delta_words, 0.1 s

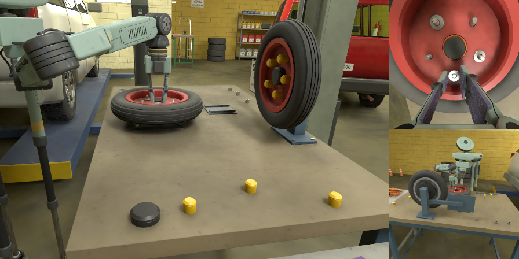R -118 257 960, 0 100 0, 98 0 20, 24. Base. Camera 357, 1 35 93, 100 -3 0

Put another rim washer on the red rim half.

R down 8 close 6 B500500500
